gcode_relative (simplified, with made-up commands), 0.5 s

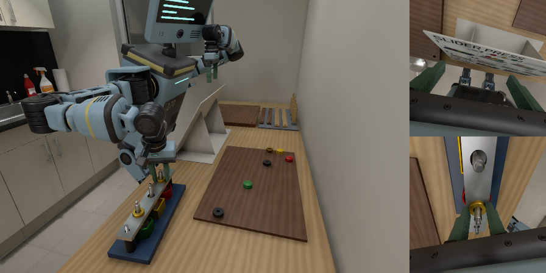R 272 -499 96, -6 19 -98, -95 -32 0, 28. L 289 76 312, 0 0 -100, 0 -100 0, 110. Base. Camera 583 -1018 478, -28 88 -39, 96 29 -3

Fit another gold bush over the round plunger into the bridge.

T1 G91 G1 X0.0 Y0.0 Z0.3 A0.0 B0.0 C0.0 S42.5
